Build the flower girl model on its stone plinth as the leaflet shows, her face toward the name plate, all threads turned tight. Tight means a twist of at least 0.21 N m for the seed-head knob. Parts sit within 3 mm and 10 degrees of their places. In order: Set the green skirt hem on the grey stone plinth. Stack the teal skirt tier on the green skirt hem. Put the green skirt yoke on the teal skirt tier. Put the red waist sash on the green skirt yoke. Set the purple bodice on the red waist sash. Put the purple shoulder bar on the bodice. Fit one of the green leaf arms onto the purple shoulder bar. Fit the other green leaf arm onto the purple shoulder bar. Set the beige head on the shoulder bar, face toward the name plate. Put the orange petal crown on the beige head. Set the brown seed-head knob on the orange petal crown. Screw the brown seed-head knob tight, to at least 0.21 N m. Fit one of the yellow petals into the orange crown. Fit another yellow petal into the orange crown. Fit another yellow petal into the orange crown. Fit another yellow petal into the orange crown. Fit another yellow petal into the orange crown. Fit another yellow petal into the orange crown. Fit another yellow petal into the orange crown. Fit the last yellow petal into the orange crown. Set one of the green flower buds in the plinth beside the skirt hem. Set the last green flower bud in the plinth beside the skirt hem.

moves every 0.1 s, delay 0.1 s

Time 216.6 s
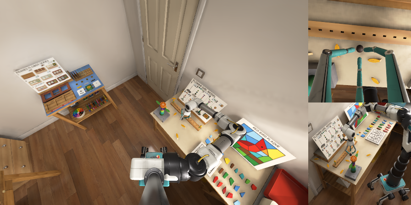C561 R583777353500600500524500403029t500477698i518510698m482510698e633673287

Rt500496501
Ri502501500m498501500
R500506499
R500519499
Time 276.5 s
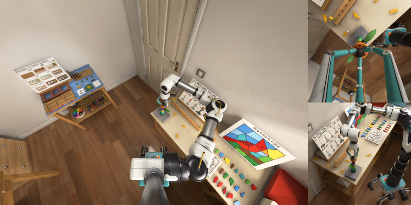C561 R525721366499600501440500420022t500483698i518507699m487508698e602651320

R499498497500495499500i468494488
R499498497500489499500
R499498498500485500500
R499498498500484500500
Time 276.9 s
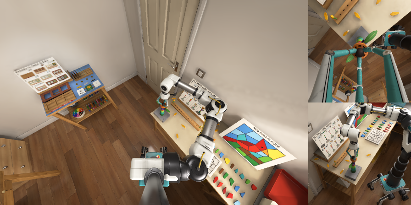C561 R525721366499600500447500415022t500483698i517508699m485507698e602651320

R499498498500484500500
R499498498500484500500t501518494i471491489m521487491
R498498498500489500500t501518494i472489489m523488491
Rt501518494i474488489m524490491
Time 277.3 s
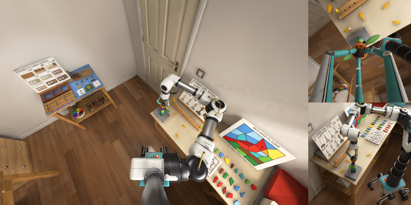C561 R525721366499600500465500406022t500483698i514511699m483505698e602651320

hold
Rt501518494i475486489m526492490
hold
Rt501513495i481489492m520494493
Rt500505499i493496498m507498498
Rt500499500i500501500m499500500
Rt500499500i501501500
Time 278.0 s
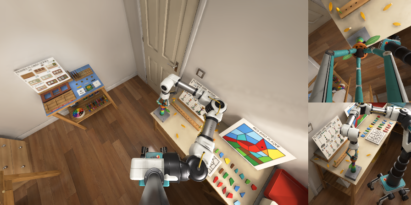C561 R525721366499600500467500406024t500482699i515511699m482505699e601652321

Rt500499500i501501500m499501500
Rt500499500i501501500m498501500
Rt500495500i505503500m495504500
Rt500487500i510505500m491508500
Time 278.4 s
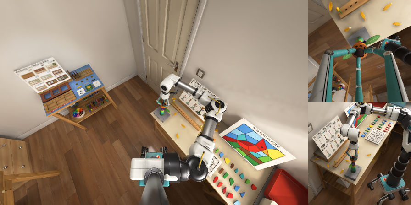C561 R525721366499600500467500406029t500479699i517513699m480506699e601652321

Rt500483500i515506500m488511500
Rt500483501i516507500m486511501
Rt500490501
Rt500496500m495504500
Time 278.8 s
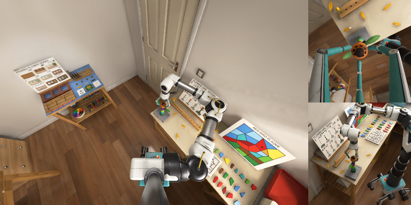C561 R525721366499600500467500406068t500458700i534520699m465519699e601652321

Rm499502500
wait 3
R499498499
R499493499
R499488499
R499487499
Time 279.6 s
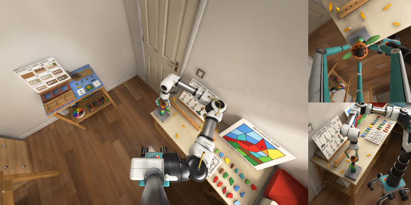C561 R525720366499600500467500406074t500457699i537522699m462522700e602651321

R499490498
R499494498
hold
R499498499
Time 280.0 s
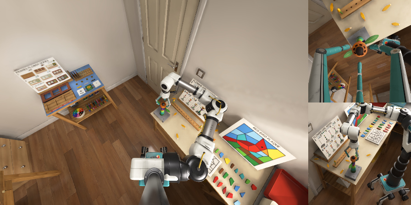C561 R525717366499600500467500406074t500457699i537522699m462522700e602650321

hold
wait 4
R499491499t500505500i496497500m505497500
R500485497499502500500t500511500i491494500m510494500
R507483488495506499500t500512500i490494500m510494500
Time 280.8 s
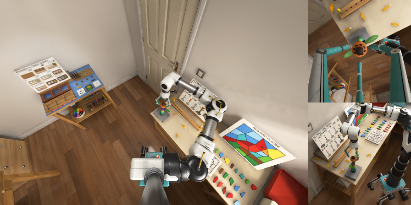C561 R525716366499600500467500406071t500458699i536521699m464521700e602649321

R516489477491510499500t500512500i490494500m511494500e512496492
R528503464488513498500t500503499i496498499m504498499e523504485
R536518454487514497500t500507499i491495498m509495498e533511479
R540531448487514497500t500503500i497498500m502499500
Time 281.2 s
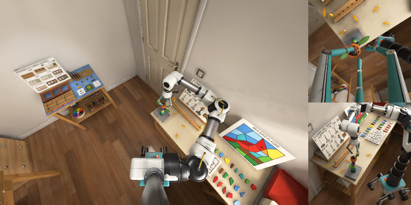C561 R530713359500600491458492410043t500472699i524514699m476514699e606649318

R540537447487513497500t500502500i498498500m503498500
R538542449487512496500t500499501i501501501m498501501
R537545450487512495500
R535548453488512495500
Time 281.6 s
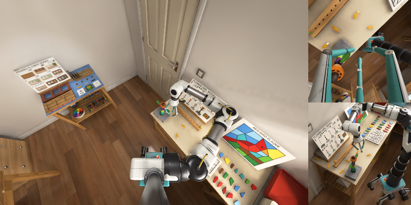C561 R545725340501597476443481420036t500475699i521512699m480512699e618655308

R534551454488512495500
R532554456489512495500
R531557459489511494500
R528561463489511493500e510521483
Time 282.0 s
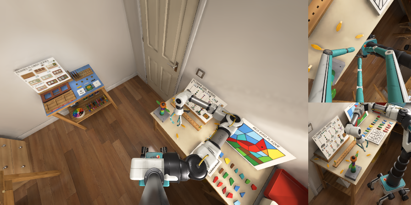C561 R557743322501592462431474433037t500475700i521513699m478512699e627664298

R524563467488511493500
R518560476489510493500
R512553484491509494500
R506539491494506495500
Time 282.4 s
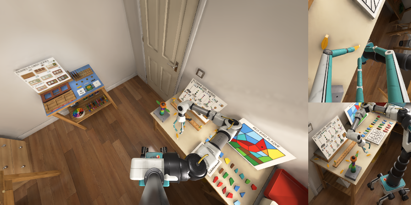C561 R566765310503586449420471447037t500475700i521513699m478513699e629672294

R502525495497504497500
R500512498499502498500
hold
hold
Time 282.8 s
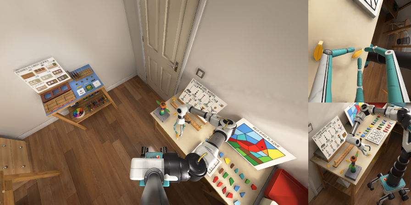C561 R568776307503582443416472454037t500475700i521513699m478513699e626678296

R499499499
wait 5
R496503496
R493507494
R490513491500501500500
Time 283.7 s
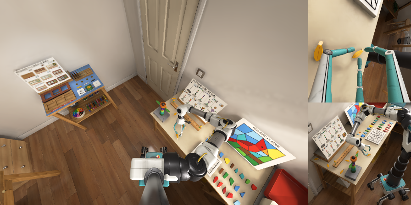C561 R568777307503582443416472454037t500475700i521513699m478513699e626678296

R489517490
R492518492
R495516495
R498511497
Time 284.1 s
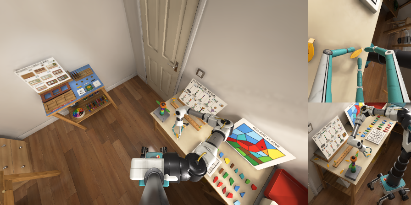C561 R565782304503582443415472455037t500475700i521513699m478513699e624681297

R498507498
hold
hold
hold
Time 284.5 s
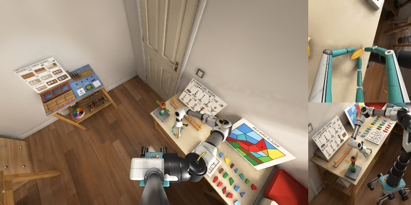C561 R565786304503582443415472455037t500475699i521513699m478513699e624683297

Rt500505500i497498500m504498500
hold
Rt500505500i497498500m504497500
Rt500505500i497498500m504497500
Ri497498500m504498500
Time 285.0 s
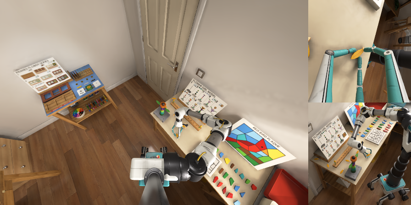C561 R565786304503582443415472455028t500481699i518511699m482510699e623683297

Rt500499500i497498500m499500500
Rt500503499i498499499m504497498
Rt500508498i493496498m509494497
Rt500508498
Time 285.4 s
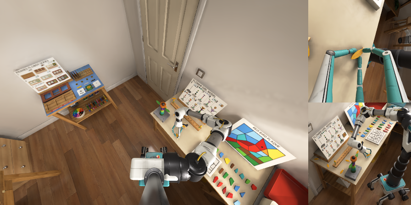C561 R565786304503582443415472455023t500482699i515509699m484510699e624683297

Rt500507498m508493498
Ri498499499m506491497
hold
hold
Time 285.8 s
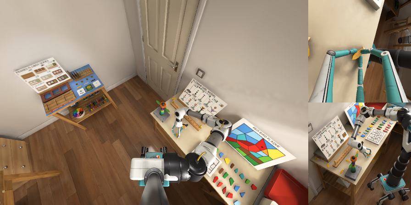C561 R565786304503582443415472455016t500484699i509505697m487511699e624683297

R499493499
R499486499
R499482500m505490498
R499482499
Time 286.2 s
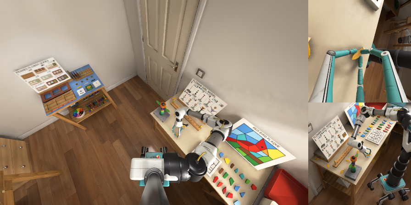C561 R565784304503582443415472455015t500484699i508505697m487511699e624682297

R500487499
hold
hold
hold
